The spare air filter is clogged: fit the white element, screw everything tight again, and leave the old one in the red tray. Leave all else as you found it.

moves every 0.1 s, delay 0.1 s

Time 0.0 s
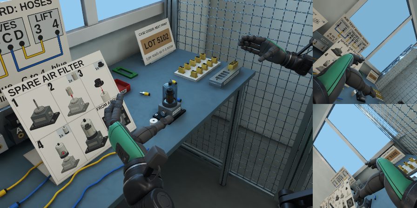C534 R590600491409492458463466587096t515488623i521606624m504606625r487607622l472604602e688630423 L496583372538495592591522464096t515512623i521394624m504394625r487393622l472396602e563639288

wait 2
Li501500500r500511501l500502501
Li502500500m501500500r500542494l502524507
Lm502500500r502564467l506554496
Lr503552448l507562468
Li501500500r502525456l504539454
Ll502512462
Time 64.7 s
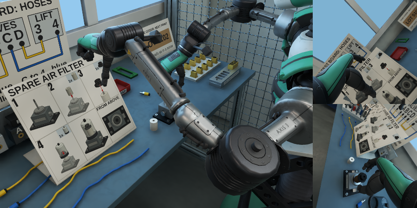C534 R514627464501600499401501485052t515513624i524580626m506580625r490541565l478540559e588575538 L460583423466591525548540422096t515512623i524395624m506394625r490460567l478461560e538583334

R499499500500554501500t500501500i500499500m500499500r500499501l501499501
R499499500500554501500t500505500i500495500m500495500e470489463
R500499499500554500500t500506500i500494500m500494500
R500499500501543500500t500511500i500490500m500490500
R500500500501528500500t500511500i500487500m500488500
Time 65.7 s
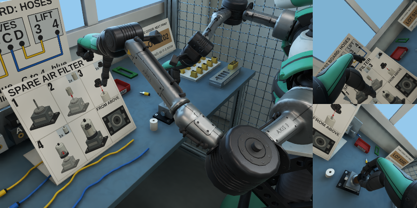C534 R513627464500600500422500563018t515529625i524562626m506563626r490540566l479539560e574572521 L460583423466591525548540422096t515512623i524395624m506394625r490460567l478461560e538583334

R502500500500443500500t501518494i499491497m500492496r500500497l500500497
R502500500501442500500t501521492i499489496m499490495l501500497e530510534
R501500500501442499500t501520493r500500497l501500497
R501500500500444499500t501520493i498488496m499488496r500500497
R501500500499448500500m500489496l500500498
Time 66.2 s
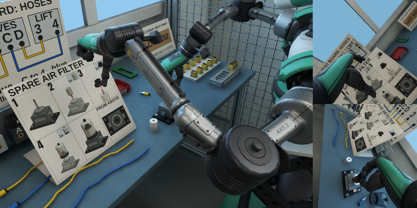C534 R513627464501600501408501461014t515532624i524560625m505562624r490540562l479539556e589576540 L460583423466591525548540422096t515512623i524395624m506394625r490460567l478461560e538583334

R500500500500450500500r500500497l500500498
R500500500500450500500
R500500500500449499500r500501497l500501498
R500500500500447499500e477516479
R500500500501444499500
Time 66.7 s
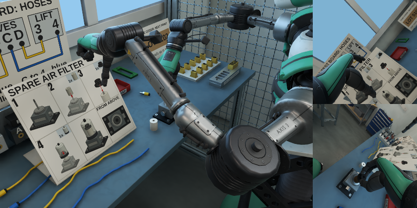C534 R513626464500600500472500404014t515531624i524560625m506561625r490540558l479540553e585585536 L460583423466591525548540422096t515512623i524395624m506394625r490460567l478461560e538583334

R500499500501443499500r500501498l500501498
R499499500501442499500e466499453
R499498500501442499500
R500498499502448500500r499501499l500501499
R500498499501467500500
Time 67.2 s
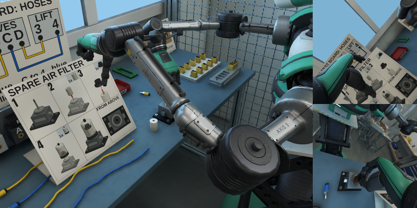C534 R513626464500600499564499423014t516531624i524560625m506561625r490541556l478541551e570586514 L460583423466591525548540422096t515512623i524395624m506394625r490460567l478461560e538582334

hold
hold
R500498500502500500500
hold
hold
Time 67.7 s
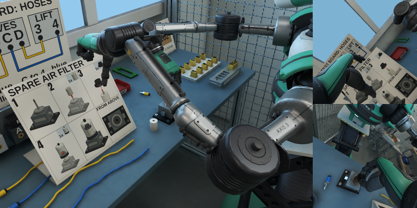C534 R513626464500600500572500431014t516531624i524560625m506561625r490542556l478542551e568585509 L460583423466591525548540422096t515512623i524395624m506394625r490460567l478461560e538583334

R500500500500500500500
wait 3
Rt500521493r500501500
R500499500500501500500t500512497i498494498m500495498
R500499500500504500500t500501500i500499500m500499500r500499500
R500499500500508501500t500499500i500501500m500501500r500499500
R500499500500511501500t500499500i500502500m500501500
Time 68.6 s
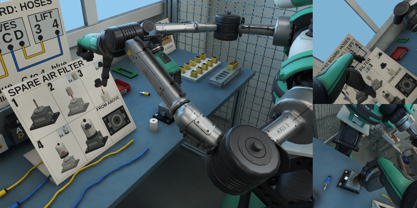C534 R513626464501600500570499429016t516530624i525561626m506562625r490542556l478542550e569585511 L460583423466591525548540422096t515512623i524395624m506394625r490460567l478461560e538583334

R500500500500519501500t500498500i500502500m500502500
R500501500500534500500t500498500i500502500m500502500
R501501500499547500500t500492500i500510500m500508500r500500503l500500502e527505545
R501500501498553501500t500488500i499516499m500513500r500499503l500499503
R502500501498554501500t500487500i499516500m500517500r500499507l501498506
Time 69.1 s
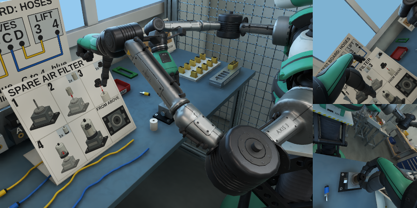C534 R513627464500600501523501403028t515524625i525568626m506568625r490541557l478542551e578587528 L460583423466591525548540422096t515512623i524395624m506394625r490460567l478461560e538583334

R502500500498554501500i499509500m500511500l500499503e532493536
R501500499499553501500m500505500l501498504
R501499499499552501500r500500502l501498503
R501499499498551501500r500500502l501499503
R501499500498550501500r500500502
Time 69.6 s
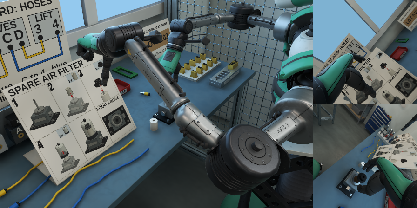C534 R513627464501600501436501423052t515513624i524580626m506581625r490540564l479538558e590581540 L460583423466591525548540422096t515512623i524395624m506394625r490460567l478461560e538582334

R500499500499550501500r500500502e499478497
R500499499500551501500l500500501
R500499499500553501500
R499500500500554500500
R499500500500554500500t500504500i500496500m500497500e470490466
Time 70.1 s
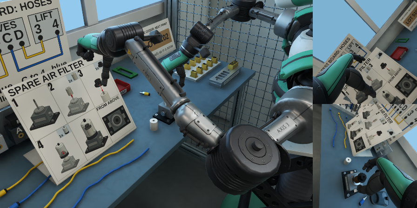C534 R514626464500600499400500501052t515513624i524580626m506581625r490540566l479539559e585574535 L461583423466591525548540422096t515512623i524395624m506394625r490460567l478461560e538582334

R499500500500554500500t500505500i500495500m500495500
R500499500500551500500t500508500i500493500m500492500
R500499500501538500500t500511500i500489500m500489500e480499470
R501500500501523500500t500511500i500487500m500488500
R501500501501508499500t500511500i500487500m500488500
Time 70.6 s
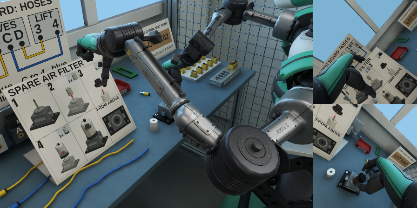C534 R513626464499600500431500572032t515523625i524570626m506570625r490540566l479539559e574572520 L460583423466591525548540422096t515512623i524395624m506394625r490460567l478461560e538582334

R501500500500494499500t499509500i500493500m500495500
R500499500501472499500t499504500i500496500m500495500
R501500500501454499500t500503499i499496499m500497499e524499535
R502500501501444500500t501512496i499492497m500493497r500500498l500501498
R502500500500442500500t502520492i498489496m500490495r500500497l501500497
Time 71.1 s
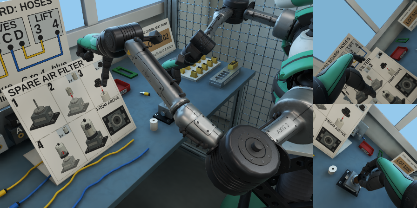C534 R513627464500600500409500541017t516530625i524561626m506563626r490540566l479539559e581572530 L460583423466591525548540422096t515512623i524395624m506394625r490460567l478461560e538583334

R502500500500442499500t501519493l501501497e530509532
R501500500500443499500t501520493i498489496m500489495r500500497l501501497
R501500500500446500500r500500497
R501500500500448500500l500500498
R501500501500450500500t500520493r500500497l500500498
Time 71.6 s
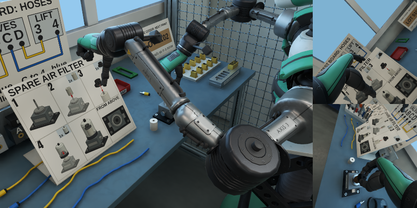C534 R513626464500600501415501447014t516532624i524560625m507562625r490540561l479540555e590578541 L460583423466591525548540422096t515512623i524395624m506394625r490460567l478461560e538582334

R500500500500450500500
R500500500500448499500r500501497l500501498
R500500500501445499500
R499499500501443499500e468508466
R499499500501443499500r500501498l500501498
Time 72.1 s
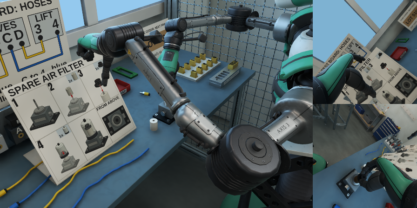C534 R513626464500600501489501401014t516531624i524559625m507562625r490541558l479541552e581587531 L461583423466591525548540422096t515512623i524395624m506394625r490460567l478461560e538582334

R499498500501442499500
R499498500501442499500
R499498500501454499500r499501499e475489452
R499497499501476499500
hold
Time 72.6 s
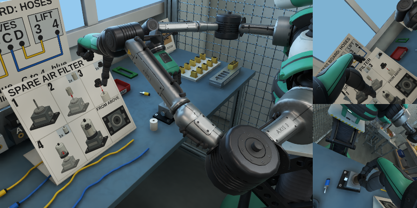C534 R513626464500600500571500429014t517532624i524560625m507562625r490542556l478542551e568584510 L460583423466591525548540422096t515512623i524395624m506394625r490460567l478461560e538582334

R500498500500499500500
hold
hold
R500500500
hold
hold
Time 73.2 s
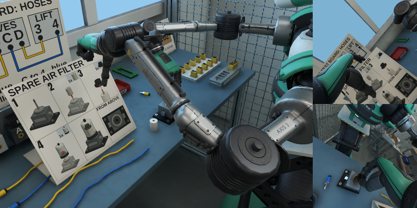C534 R513626464500600499572500431014t517531624i524560625m507562625r490542556l478542551e568584510 L461583423466591525548540422096t515512623i524395624m506394625r490460567l478461560e538582334

hold
hold
Rt498520493r500501500
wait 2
Rt499519493i498491497m499490496
R500499499500503500500t499509497i499496498m499495498
